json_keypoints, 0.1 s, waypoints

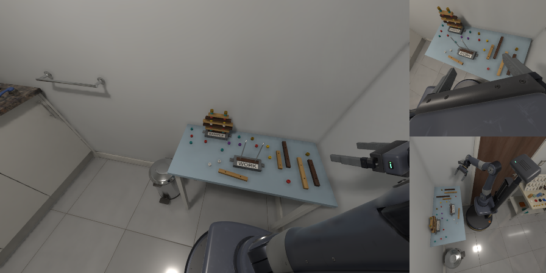R 368 -204 360, 58 41 -71, 57 -82 -1, 110. Base. Head 12 48. Camera 18 168 725, 65 14 -75, 21 -98 0
{"arm": {"points": [299.0, -253.2, 444.6, 331.3, -150.9, 360.3, 405.7, -257.5, 359.6]}, "base": [0.0, 0.0, 0.000], "head": [0.214, 0.842]}

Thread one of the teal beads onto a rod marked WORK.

{"arm": {"points": [298.8, -252.2, 445.5, 330.3, -150.3, 360.4, 405.3, -256.5, 360.2]}, "base": [13.3, -10.4, 0.024]}
